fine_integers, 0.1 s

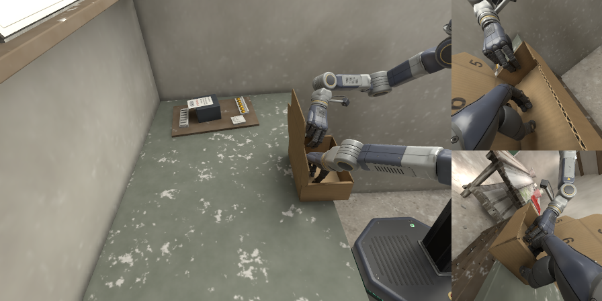R 540 -128 901, 38 17 -91, 0 98 19, 10, tips 16 37 122, 24 63 125, 4 63 124, -10 43 56, -22 42 51. L 562 24 869, 25 -1 -97, -11 99 -4, 24, tips 15 -27 124, 24 -66 125, 6 -66 125, -10 -40 67, -22 -39 59. Base. Camera 792 697 1575, 7 -77 -64, -100 -2 -9
54008,-12774,90067,519,27395,2598,1029,1613,3746,12241,2399,6296,12469,446,6255,12368,-973,4278,5618,-2181,4220,5082,56220,2357,86934,-1720,28893,-349,2401,1474,-2723,12423,2392,-6607,12538,637,-6641,12536,-1032,-4032,6683,-2174,-3900,5908,0,0,0

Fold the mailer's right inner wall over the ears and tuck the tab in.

54143,-12981,89828,738,27302,3685,30,1946,6925,10493,2164,4820,11964,505,4474,11498,-981,4287,5608,-2136,4176,5124,56059,2742,85970,-1605,28955,-35,2455,1455,-2721,12426,2525,-6640,12547,590,-6670,12544,-1036,-4036,6658,-2153,-3900,5908,0,6,1
